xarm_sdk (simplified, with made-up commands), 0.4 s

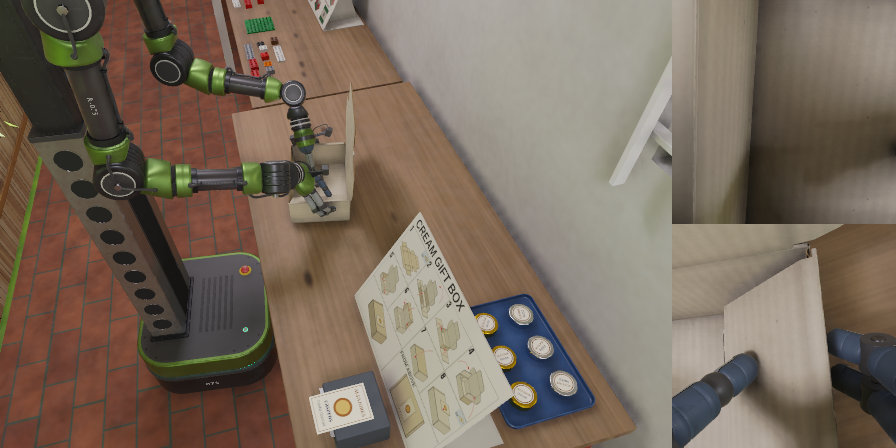R 485 -110 62, 54 5 -84, -9 -99 -12, 39, tips 0 -24 145, 12 31 146, -12 33 146. L 470 91 19, 23 2 -97, -10 -99 -5, 126, tips 0 75 145, 12 -74 147, -12 -74 147. Base. Camera 427 -1092 1052, 5 67 -74, 99 -12 -4
right.set_servo_cartesian([484.6, -109.6, 61.9, -172.2, -32.1, -9.6])
right.set_gripper_position(265)
right.move_thumb(0.0, -24.1, 145.1)
right.move_index(11.5, 31.5, 146.4)
right.move_middle(-11.5, 33.3, 146.5)
left.set_servo_cartesian([469.5, 90.7, 19.3, -177.3, -13.2, -6.3])
left.set_gripper_position(850)
left.move_thumb(0.0, 75.4, 145.1)
left.move_index(11.5, -74.0, 146.7)
left.move_middle(-11.5, -73.8, 146.8)
base.move(0.0, 0.0, 0.0)

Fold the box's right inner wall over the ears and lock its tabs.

right.set_servo_cartesian([483.7, -114.3, 38.7, -178.9, -33.0, -6.0])
right.set_gripper_position(97)
right.move_thumb(0.0, -10.1, 141.1)
right.move_index(11.5, 21.7, 144.7)
right.move_middle(-11.5, 24.2, 145.0)
left.set_servo_cartesian([468.6, 90.7, 15.3, -175.9, -13.0, -6.7])
left.move_thumb(0.0, 74.5, 146.0)
left.move_index(11.5, -73.3, 146.6)
left.move_middle(-11.5, -73.1, 146.3)
base.move(0.1, -0.1, 0.0)
